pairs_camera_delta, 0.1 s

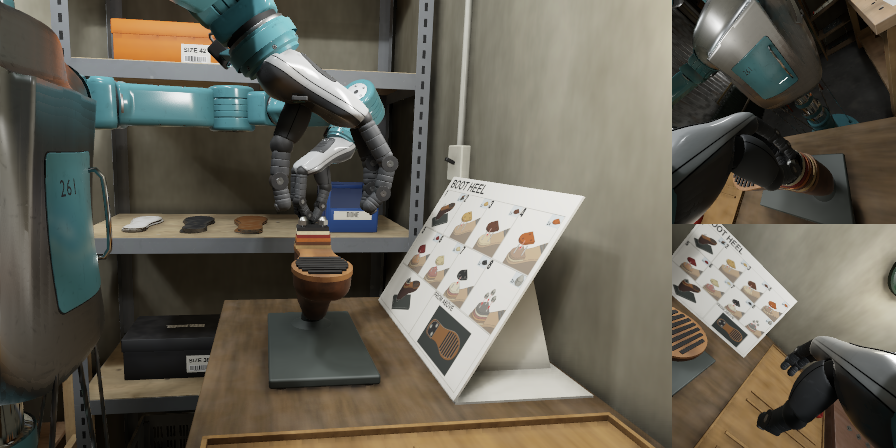R -9 -26 486, -2 99 15, 99 0 14, 69, tips 15 5 124, 21 89 126, 4 89 125. L -42 -15 855, -2 99 15, 71 -9 69, 6, tips 19 -35 124, 24 -58 126, 5 -52 123. Base. Camera 314, 2 -99 -15

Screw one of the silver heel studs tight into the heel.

R: position x=+0 y=+0 z=+0 thumb thumb_x=+1 thumb_y=+0 thumb_z=+0 index index_x=+0 index_y=+0 index_z=+0 middle middle_x=+0 middle_y=-1 middle_z=+0 | L: position x=-2 y=+0 z=+0 rotation rx=+0.0 ry=-2.0 rz=-0.3 grip=-6 thumb thumb_x=-4 thumb_y=-6 thumb_z=-2 index index_x=-1 index_y=+4 index_z=-2 middle middle_x=+0 middle_y=+0 middle_z=+0 | base forward=+0 left=+0 turn_left=+0.0
